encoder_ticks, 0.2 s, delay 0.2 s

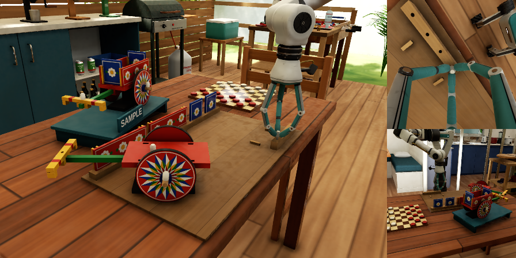R joints 102 41 -122 100 -87 63 117, 495 -151 54, 0 0 -100, -49 87 0, 8, tips 0 -9 199, 10 6 199, -8 5 199. Torso joints 333. Base. Camera 186 616 410, 57 -72 -41, -78 -63 2
3210,2512,661,3183,1057,2770,3378,8,0,-9,199,10,6,199,-8,5,199,333,0,0,2048

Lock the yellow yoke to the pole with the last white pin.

3283,2538,699,3215,1111,2849,3366,0,0,-1,196,-1,-1,195,1,0,195,333,0,0,2048
